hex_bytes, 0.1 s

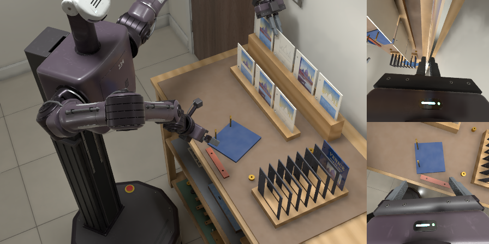R -11 1345 1138, 44 83 35, 72 -9 -68, 110. L 301 1263 1598, 29 71 -64, 91 1 42, 10. Base. Camera 1498, -4 74 67, 100 6 0

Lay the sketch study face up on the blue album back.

800800800800800800000800800800800800800FFF800800800
